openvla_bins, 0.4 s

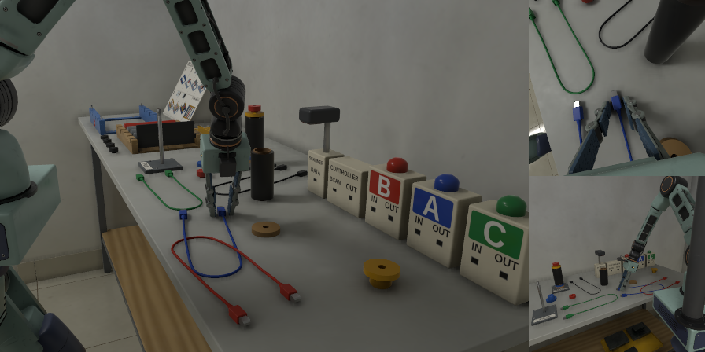R -96 68 1048, -10 76 64, 97 -6 22, 30. Base. Camera 1244, 0 -96 -29

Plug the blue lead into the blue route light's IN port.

128 128 128 128 127 129 0 128 128 128
